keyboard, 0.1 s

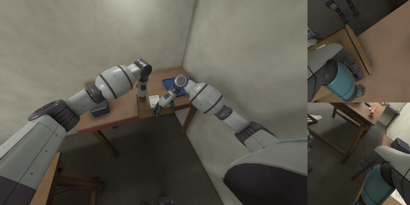R 78 604 445, 2 100 -5, -93 0 -37, 100, tips 21 -2 153, 30 118 155, 5 118 155. L -103 546 603, -20 70 68, -20 -71 67, 16, tips 21 -39 153, 30 -77 155, 6 -75 154. Base. Camera 664, 0 75 67, 100 0 0

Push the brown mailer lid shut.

R> d4 w7 z2 L> z6
